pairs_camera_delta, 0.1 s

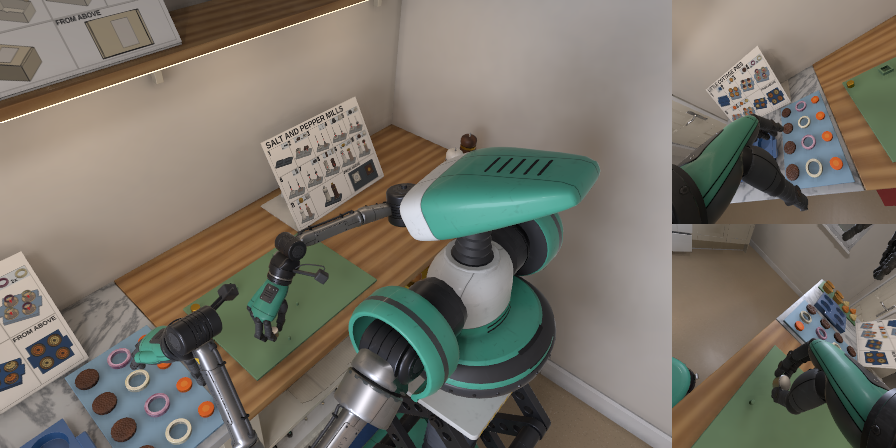R -149 261 1187, 0 76 65, -55 55 -63, 16, tips 16 29 124, 23 58 125, 6 62 126, -10 41 57, -21 40 52. L -297 265 915, 0 76 66, 88 31 -36, 96, tips 15 12 123, 21 -106 124, 4 -106 125, -13 -107 122, -28 -104 102. Base. Camera 1037, 0 -76 -65

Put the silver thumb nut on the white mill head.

R: position x=+17 y=-23 z=+17 rotation rx=+0.0 ry=+2.3 rz=+1.9 grip=-15 thumb thumb_x=+0 thumb_y=+10 thumb_z=-2 index index_x=-1 index_y=-3 index_z=-1 middle middle_x=+0 middle_y=-7 middle_z=-3 ring ring_x=+0 ring_y=+0 ring_z=+0 little little_x=+0 little_y=+1 little_z=-1 | L: position x=+0 y=+0 z=+0 | base forward=+0 left=+0 turn_left=+0.0
